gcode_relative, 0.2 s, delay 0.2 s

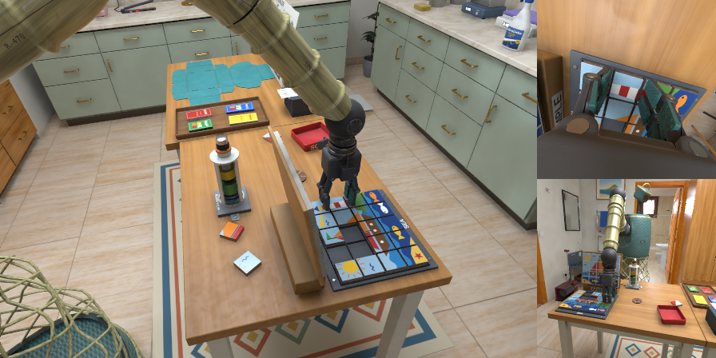R 812 -531 39, 0 0 -100, 83 -56 0, 55. Base. Camera 238 -891 653, 53 57 -63, 70 -71 -6

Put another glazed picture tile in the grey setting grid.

G91 G1 X0.3 Y3.0 Z17.7 A0.1 B0.1 C0.5 S55.3
